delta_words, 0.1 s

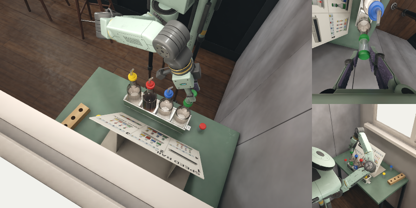R 156 539 310, 42 91 -5, 12 0 99, 30. Base. Camera 847, 5 90 44, 100 -5 0

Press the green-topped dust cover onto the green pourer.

R down 9 tipaway 0 close 30 B500500500
